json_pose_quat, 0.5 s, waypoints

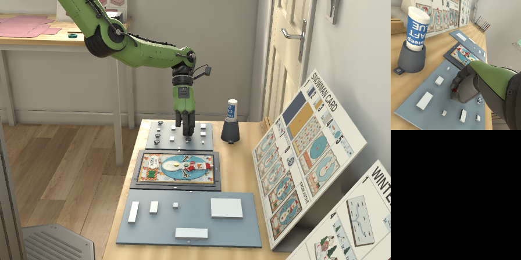R 337 -472 15, 0 1 -100, -82 -58 -1, 7, tips 15 35 125, 24 56 125, 6 56 125, -10 40 66. Base. Camera -720 -1146 645, 76 47 -45, 53 -85 2
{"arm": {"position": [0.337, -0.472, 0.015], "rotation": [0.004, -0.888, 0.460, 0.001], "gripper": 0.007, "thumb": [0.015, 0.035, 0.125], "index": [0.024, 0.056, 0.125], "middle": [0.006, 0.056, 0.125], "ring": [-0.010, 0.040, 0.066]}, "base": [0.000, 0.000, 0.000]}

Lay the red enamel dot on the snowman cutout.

{"arm": {"position": [0.334, -0.473, 0.023], "rotation": [0.002, -0.888, 0.460, 0.001], "gripper": 0.000, "thumb": [0.016, 0.043, 0.122], "index": [0.023, 0.053, 0.125], "middle": [0.006, 0.053, 0.124], "ring": [-0.010, 0.041, 0.060]}}
